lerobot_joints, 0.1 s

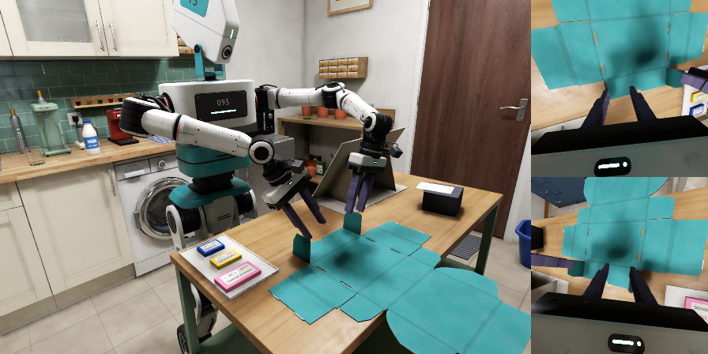R joints 95 21 -111 77 -78 42 55, 597 0 107, 27 43 -86, 2 -90 -44, 48. L joints 94 28 -110 57 -62 74 25, 587 188 102, -6 -25 -97, 2 -97 25, 48. Torso joints 395. Base. Camera 1119 -525 504, -77 55 -32, 59 80 -4
{"right_j1.pos": 94.8, "right_j2.pos": 20.7, "right_j3.pos": -110.8, "right_j4.pos": 77.3, "right_j5.pos": -78.0, "right_j6.pos": 42.1, "right_j7.pos": 54.9, "right_grip.pos": 38, "left_j1.pos": 94.5, "left_j2.pos": 27.7, "left_j3.pos": -110.2, "left_j4.pos": 57.3, "left_j5.pos": -61.7, "left_j6.pos": 74.0, "left_j7.pos": 24.6, "left_grip.pos": 38, "t1.pos": 394.7, "forward.pos": 0.0, "left.pos": 0.0, "turn_left.pos": 0.0}

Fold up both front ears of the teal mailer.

{"right_j1.pos": 97.8, "right_j2.pos": 13.8, "right_j3.pos": -112.6, "right_j4.pos": 70.7, "right_j5.pos": -79.2, "right_j6.pos": 48.2, "right_j7.pos": 56.5, "right_grip.pos": 38, "left_j1.pos": 98.1, "left_j2.pos": 26.2, "left_j3.pos": -114.2, "left_j4.pos": 59.0, "left_j5.pos": -64.7, "left_j6.pos": 68.8, "left_j7.pos": 28.6, "left_grip.pos": 38, "t1.pos": 394.3, "forward.pos": 0.0, "left.pos": 0.0, "turn_left.pos": 0.0}
